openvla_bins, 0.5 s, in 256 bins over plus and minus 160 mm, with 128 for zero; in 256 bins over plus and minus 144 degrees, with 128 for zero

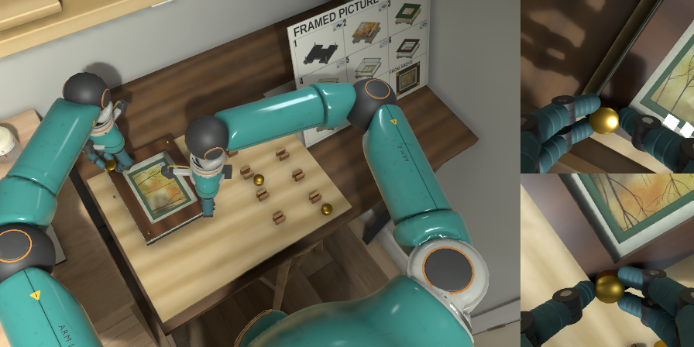R -110 54 942, -10 48 87, -8 -88 48, 17, tips 0 -18 145, 12 17 146, -12 16 146. L -316 -21 961, -11 48 87, 89 44 -13, 15, tips 0 17 145, 12 -14 146, -12 -17 146. Base. Camera 1728, 10 -48 -87

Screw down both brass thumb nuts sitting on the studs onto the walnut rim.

126 128 128 124 148 165 3 128 127 128 128 129 128 128 128 128 129 129 128 124 148 165 0 128 130 129 128 127 129 128 126 129 128 128 128
